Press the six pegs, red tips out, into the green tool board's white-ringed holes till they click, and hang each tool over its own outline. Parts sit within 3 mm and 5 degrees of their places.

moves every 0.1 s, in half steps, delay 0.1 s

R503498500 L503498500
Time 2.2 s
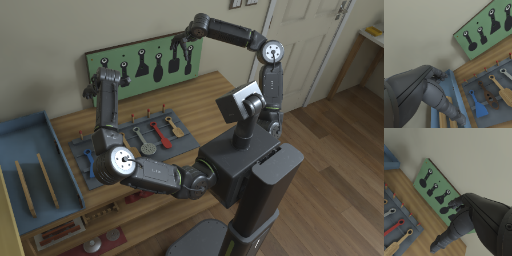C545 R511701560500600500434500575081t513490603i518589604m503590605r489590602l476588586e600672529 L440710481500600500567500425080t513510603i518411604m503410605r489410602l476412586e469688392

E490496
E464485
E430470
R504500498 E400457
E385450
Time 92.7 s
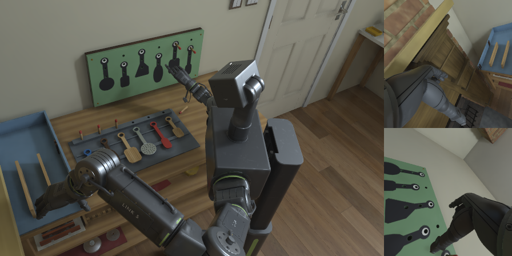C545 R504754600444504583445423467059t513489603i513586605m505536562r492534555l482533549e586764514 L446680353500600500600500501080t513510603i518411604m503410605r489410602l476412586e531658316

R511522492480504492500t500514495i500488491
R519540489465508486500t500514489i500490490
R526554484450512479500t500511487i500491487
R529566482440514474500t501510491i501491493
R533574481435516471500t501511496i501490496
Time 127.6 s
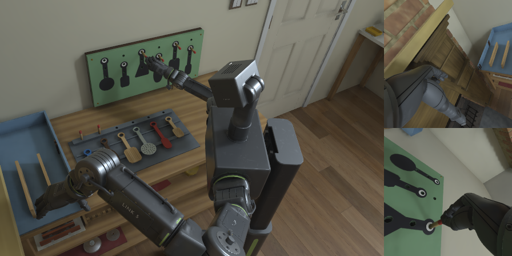C545 R474741601448494585424458451000t512537604i519542605m505542605r491534553l483533548e577752534 L446680353500600500600500501080t513510603i518411604m503410605r489410602l476412586e531658316

R493500517r500500498
R489500523t501506498i499496498m500497499r500501499l500501499
R485502528
R487504529
hold
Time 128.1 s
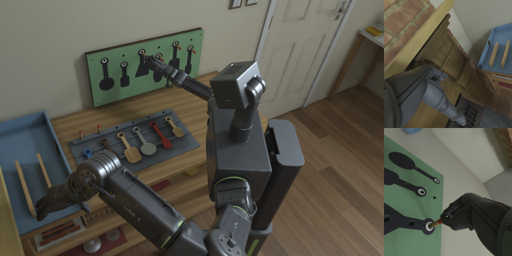C545 R473740602448494585424458451000t513538603i521543605m505543605r492535551l482533546e575751535 L446680352500600501600500501080t513510603i518411604m503410605r489410602l476412586e531658316

hold
hold
hold
R502504496
R514506468496500498500
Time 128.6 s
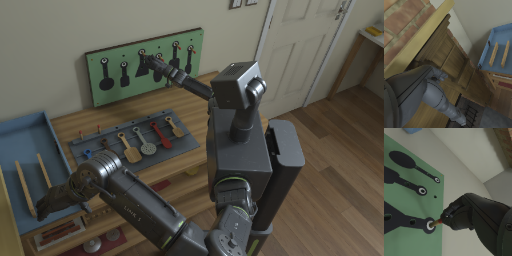C545 R473740603448494585424458451000t513539603i521544605m505543605r492535551l482534546e575751536 L447680352500600501600500501080t513510603i518411604m503410605r489410602l476412586e531658316

R520516422487500492500
R518522378477500485500i498496499r500500501l500500501
R491534361461500476500t500500499i499500500m500501499
R453548364447500467500t500491500i500507500m500509500r500500502l500499502
R418562379435500461500t500485500i500513500m500514500r500500503l500499503e421560463
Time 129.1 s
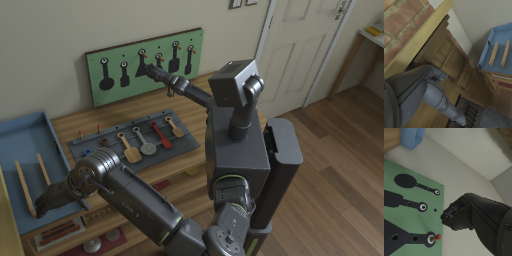C545 R474746585449512585420458458000t513537604i520543605m505543605r492535552l482534547e581758526 L446680353500600500600500501080t513510603i518411604m503410605r489410602l476412586e531658316

R398570393430498457500t500486501i501513500r500500502e390548481
R391572401427498457500i500509500r500500502e373534495
R391572404426498455500
R394570404426500455500i499501500
R394570404426500455500t500499500r500499501
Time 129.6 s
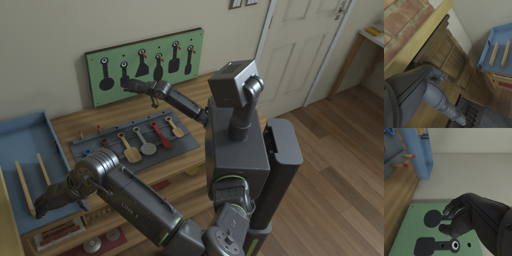C545 R453763563461565565408468477022t513522604i520557605m505557605r492535555l482533550e560768521 L445680353500600500600500501080t513510603i518411604m503410605r489410602l476412586e531658316

R391572406426500455500
R389574408426498455500
R391574411427498457500
R399570415432498460500e362452479
R423562435448500469500e397456483
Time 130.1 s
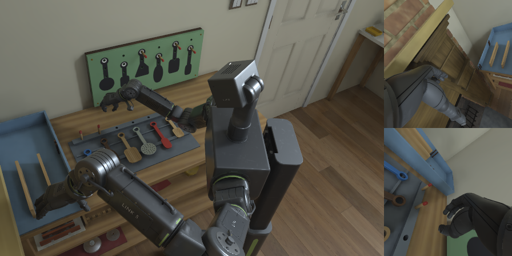C545 R431780542488597521401490489022t513522604i520557605m505557605r492534555l482533550e530764520 L445680353500600500600500501080t513510603i518411604m503410605r489410602l476412586e531658316

R451552456465500479500
R476538478480500490500
R489522488
R496510495
hold
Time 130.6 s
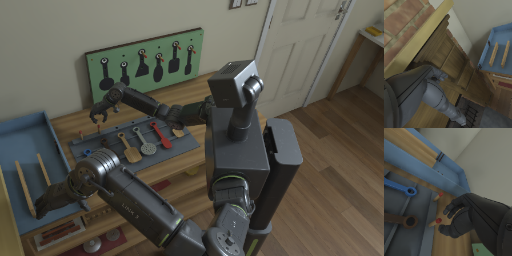C545 R422789534500600501401500489022t513522604i520557605m505557605r492534555l482533550e515758518 L446680353500600500600500501080t513510603i518411604m503410605r489410602l476412586e532658316

hold
hold
hold
R498516501
R496534501
R494546499
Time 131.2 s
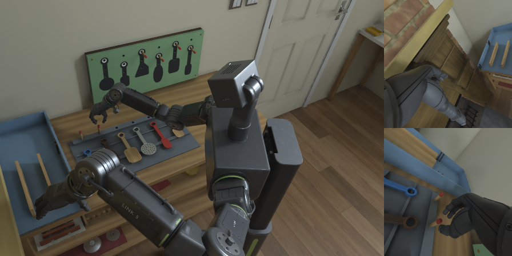C545 R422790534500600500401500489022t513522604i520557605m505557605r492534555l482533550e515758517 L446680353500600500600500501080t513510603i518411604m503410605r489410602l476412586e531658316

R497546500t500502500i500497500m500498500
R499534498t500505500i500495500m500496500
R502520499i500495500
Rt500504500i500495500m500496500
Rt500504500i500495500m500496500
